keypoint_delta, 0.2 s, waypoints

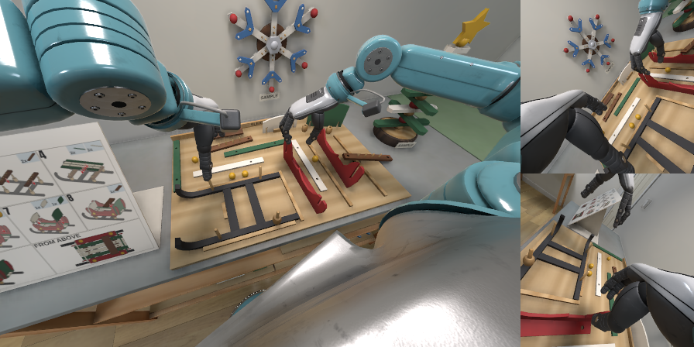R 106 315 366, -1 100 0, -98 -1 18, 38, tips 15 20 124, 24 73 126, 6 73 126. L -92 243 247, 1 100 0, -3 0 -100, 96, tips 15 12 123, 21 -106 124, 4 -106 125. Base. Head -35 52. Camera 470, 0 79 62, 100 0 0

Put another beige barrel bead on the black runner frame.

R515502544501500504500500495t500500500i500500500m500500500 L500500500 B500500500
